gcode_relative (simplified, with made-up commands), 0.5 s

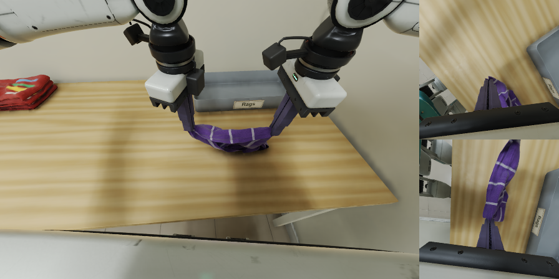R 402 -156 153, 7 1 -100, 99 11 7, 2. L 404 73 154, 8 0 -100, 94 -33 7, 1. Base. Head 3 53. Camera 144 4 436, 60 3 -80, 5 -100 0

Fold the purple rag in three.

T1 G91 G1 X25.2 Y7.9 Z50.4 A0.4 B-2.4 C0.2 S0.0
T2 G91 G1 X11.7 Y15.4 Z49.7 A-1.0 B-2.4 C12.8 S0.0
